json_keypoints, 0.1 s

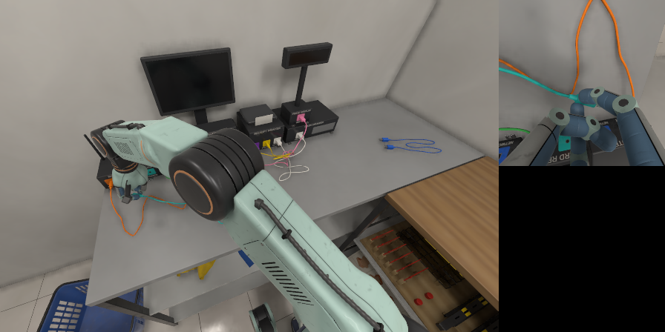R 542 401 61, 11 18 -98, 55 81 22, 16, tips 0 28 102, 10 -2 144, -10 -1 144. Base. Head -21 47. Camera 57 182 603, 64 -24 -73, -35 -94 0
{"arm": {"points": [528.5, 378.6, 177.8, 532.2, 386.0, 56.7, 551.9, 415.3, 64.5], "thumb": [0.0, 28.4, 102.1], "index": [10.0, -1.6, 143.6], "middle": [-9.7, -1.4, 143.7]}, "base": [0.0, 0.0, 0.000], "head": [-0.360, 0.820]}

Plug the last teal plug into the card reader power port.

{"arm": {"points": [531.3, 372.8, 174.3, 536.5, 378.2, 52.8, 564.2, 406.2, 62.0], "thumb": [0.0, 28.3, 102.1], "index": [-12.9, -4.5, 129.7], "middle": [12.1, -3.9, 131.3]}}
